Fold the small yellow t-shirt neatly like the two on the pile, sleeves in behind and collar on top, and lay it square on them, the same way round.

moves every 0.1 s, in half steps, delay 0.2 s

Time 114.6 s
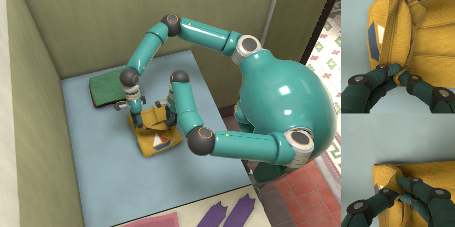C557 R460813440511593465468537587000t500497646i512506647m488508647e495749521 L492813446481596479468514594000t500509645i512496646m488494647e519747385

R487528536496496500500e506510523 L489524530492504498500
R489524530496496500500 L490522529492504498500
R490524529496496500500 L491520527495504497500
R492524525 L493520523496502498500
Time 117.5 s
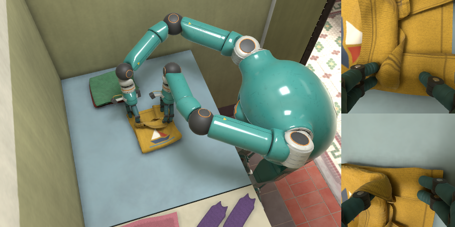C557 R454825456511592463463538584060t500461645i512538647m488537647e498755529 L487823460484595473473522594060t500539645i512462647m488461647e521756406

R496486507518502504500 L496486507513500504500
R497484505520502505500 L496484507513500504500
R497482505523502507500 L497482505515500505500
R499480506523502507500 L500482504515500505500
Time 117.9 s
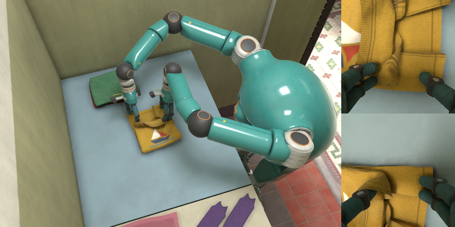C557 R453823458508596474463527589060t500461645i512538647m488538647e497751526 L486821462481596481473513595060t500539645i512462647m488462647e520754402

R499478502523502507500 L501482503518500504500
R500480500523502507500 L500482500518500504500
R501480498522502509500 L501484498515500505500
R503482495522502509500 L502486496515500505500
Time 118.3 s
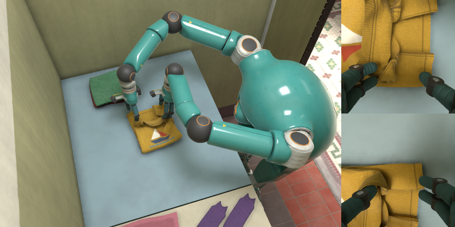C557 R453819459502600491463509592060t500461645i512538647m488538647e496746521 L486817464477597494473500596060t500539645i512462647m488462647e519752394

R501486494521502506500 L503488495516500504500
R502490492521502506500e495480460 L502490492516500504500e499490462
R503492490520502505500 L503494490513500504500e500492464
R504492491517502506500 L504494491512500504500e500502464
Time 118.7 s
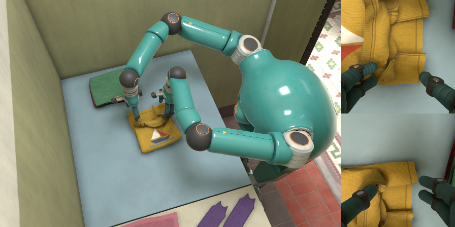C557 R453815458497600508464492593060t500461645i512538647m488538647e495742513 L486814463473596505473487595060t500539645i512462647m488462647e519751386

R504494491513502504500 L504496491510500503500e500506469
R503496490512502504500 L502498492508500502500e501504471
R502498492508500502500 L504500493506500501500e501502480
R503500495506500501500 L502500496504500502500
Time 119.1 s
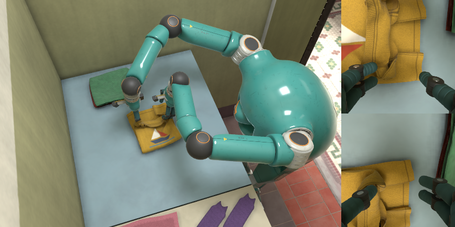C557 R454814457494598520466479592060t500461645i512538647m488538647e495740506 L487812461471595513473479594060t500539645i512462647m488462647e519751379

R501498498
R500502500500500500500
hold
hold
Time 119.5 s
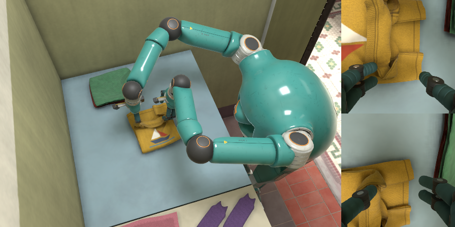C557 R454813456493597524466475591060t500461645i512538647m488538647e495739505 L487813460470594515474476593060t500539645i512462647m488462647e519751377

hold
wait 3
R506502483 L504500484501502498500
R514504467 L508502470
R515506461 L507504468502500496500
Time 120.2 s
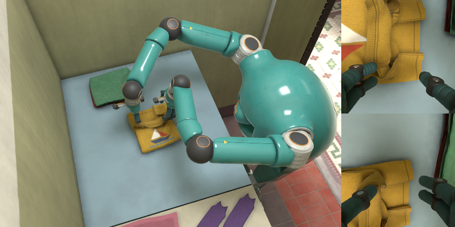C557 R454814455493597523466476591060t500461645i512538647m488538647e494740504 L487813460470594515474476594060t500539645i512462647m488462647e519751376

R513508464 L507506472
R511510472 L505508480502500496500
R509512478 L504510487
R507514481 L503514490
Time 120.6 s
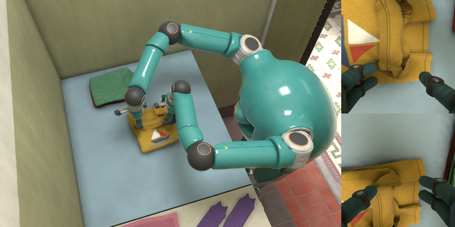C557 R457815447493597523466476591060t500461645i512538647m488538647e494741498 L488813454472595517474476593060t500539645i512462647m488462647e519752370

R508518484 L501518494
R505522489 L502520496
R505524494 L503522499
R503522499 L501522503
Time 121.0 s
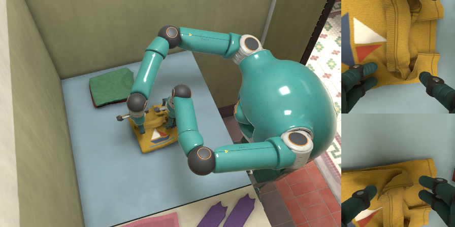C557 R459819444493597523466476591060t500461645i512538647m488538647e493743495 L489817452473595517473475593060t500539645i512462647m488462647e519754368

R499522506 L496520507
R495520515 L495518515
R492516521 L494516521
R492510521 L493510523
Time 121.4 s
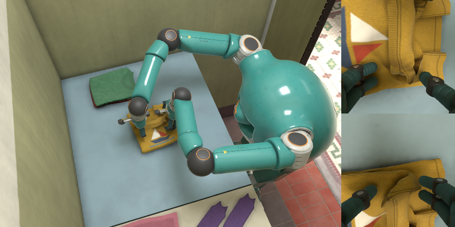C557 R459824444493597523466476591060t500461645i512538647m488538647e493745496 L489821453473595517473476593060t500539645i512462647m488462647e519757370

R492504521 L492506521
R491500522 L494502521
R493500523 L493502523
R493502523 L492502525
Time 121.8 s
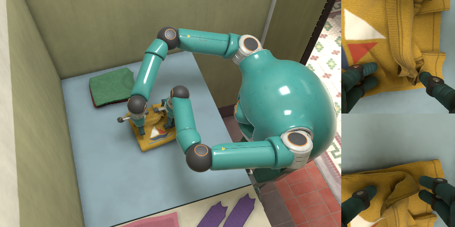C557 R457825449493597523466476591061t500460645i512538647m488538647e493746499 L487823457473595517473476593060t500539645i512462647m488462647e518758375

R492502525 L490500524
R490500524 L493500523
R490500524t500501500 L493500523
R491500522 L492500525
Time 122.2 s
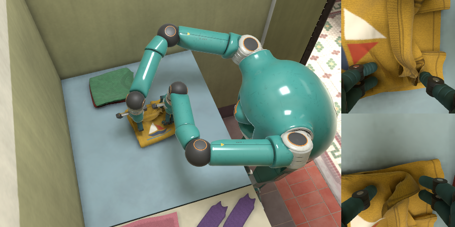C557 R456826454493597523466476591061t500460645i512538647m488538647e493746504 L485823463473595517473476593060t500539645i512462647m488462647e518759380

R491500522 L491500522
R495500515 L495500515
hold
L500500500500500500500
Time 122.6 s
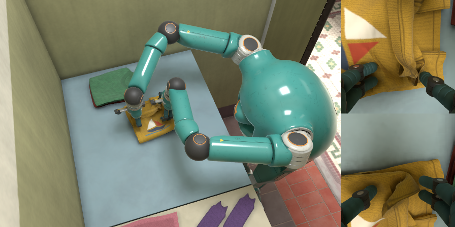C557 R454825459493597523466476591060t500461645i512538647m488538647e493746507 L484824468473595517473476593060t500539645i512462647m488462647e518760385

hold
hold
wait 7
R503500495 L504500493
R504500488e501492489 L504500487
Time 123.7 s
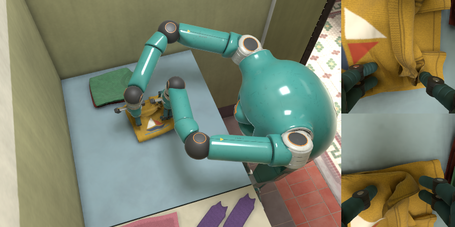C557 R454826459493597523466476591060t500461645i512538647m488538647e493746507 L484824468473595517473476593060t500539645i512462647m488462647e518760385

R505500485 L504500482
R506500483 L506502483
R505502485 L505500485
R505502485 L507502486
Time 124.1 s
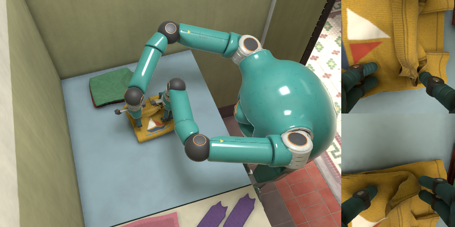C557 R455826456493597523466476591060t500461645i512538647m488538647e493745504 L485824465473595517473476593060t500539645i512462647m488462647e518759382

R505500485 L506502483
R505500485 L506502483
R504500487 L504500482
R504500487 L506500483
